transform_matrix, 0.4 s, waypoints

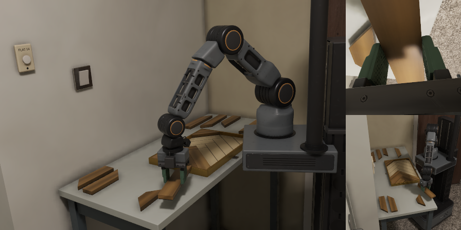R 403 303 70, 0 0 -100, -100 9 0, 48. Base. Camera 145 1382 602, 22 -94 -27, -98 -21 -7
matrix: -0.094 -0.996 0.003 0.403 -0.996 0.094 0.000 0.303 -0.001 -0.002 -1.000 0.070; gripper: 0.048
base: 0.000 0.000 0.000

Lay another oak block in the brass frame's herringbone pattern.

matrix: 0.358 -0.934 -0.002 0.393 -0.934 -0.358 -0.004 0.261 0.003 0.003 -1.000 0.072; gripper: 0.038
